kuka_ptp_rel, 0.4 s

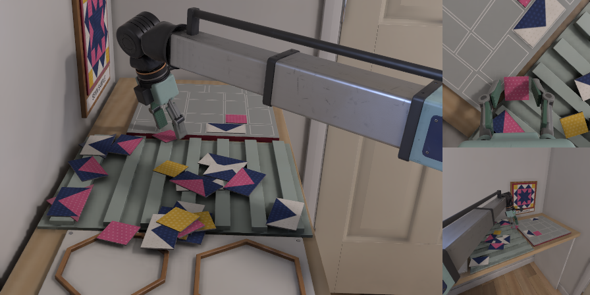R joints -3 92 211 192 -18 -95 -81, 903 -23 36, -4 -32 -95, -99 13 0, 58. Torso joints 546. Base. Camera 141 730 510, 57 -70 -44, -76 -65 4

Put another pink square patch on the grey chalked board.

PTP_REL {A1 0.00, A2 -0.17, A3 0.0, A4 0.0, A5 0.01, A6 0.16, A7 0.05}
